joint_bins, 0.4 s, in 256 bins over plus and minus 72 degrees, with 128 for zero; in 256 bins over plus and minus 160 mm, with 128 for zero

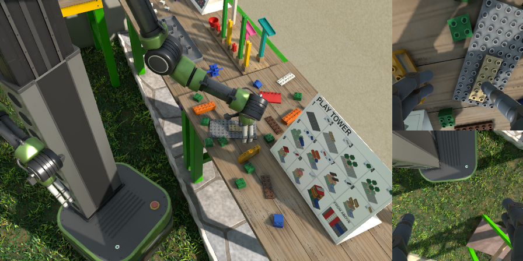R joints 1 -45 112 -1 -107 -1, 72 -222 846, 0 0 -100, 100 0 0, 126, tips 0 -75 146, 12 74 147, -12 74 147. L joints 17 12 61 -35 -93 -58, 445 401 812, 0 0 -100, -71 71 0, 70, tips 0 44 144, 12 -43 145, -12 -43 145. Torso joints 788. Base. Camera 823 -417 1942, -37 50 -79, 80 60 0

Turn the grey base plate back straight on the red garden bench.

128 128 128 128 128 128 255 128 128 128 128 128 128 128 128 128 134 123 134 123 135 115 217 128 145 129 128 111 129 128 111 129 128 128 128 128
